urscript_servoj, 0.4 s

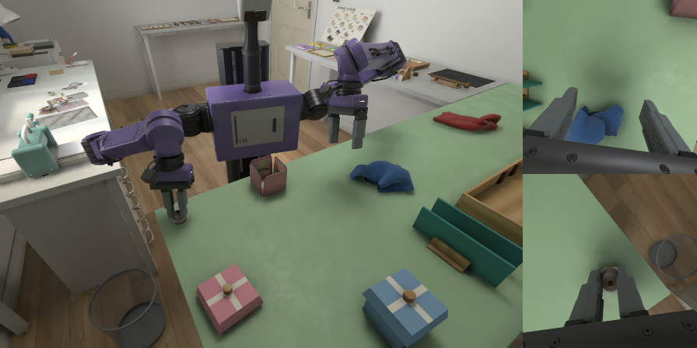R joints 86 68 120 118 -44 -134 -71, 472 -301 32, 28 -6 -96, -23 -97 0, 22. L joints 153 49 64 113 89 102 -52, 437 166 144, 34 -7 -94, -92 -22 -31, 80. Torso joints 493. Base. Camera 984 -209 519, -76 20 -61, 25 97 -1
servoj([1.4989, 1.1953, 2.0900, 2.0515, -0.7761, -2.3339, -1.2445]) # right
rq_move(196) # right
servoj([2.6777, 0.8591, 1.1165, 1.9766, 1.5551, 1.7740, -0.9092]) # left
rq_move(37) # left
set_torso([0.493])
set_base([0.000, 0.000, 0.0000])

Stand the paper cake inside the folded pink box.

servoj([1.5976, 1.1675, 2.0593, 2.0066, -0.6744, -2.4179, -1.1902]) # right
rq_move(204) # right
servoj([2.6783, 0.8605, 1.1164, 1.9776, 1.5548, 1.7740, -0.9093]) # left
set_base([0.000, 0.000, -0.0002])
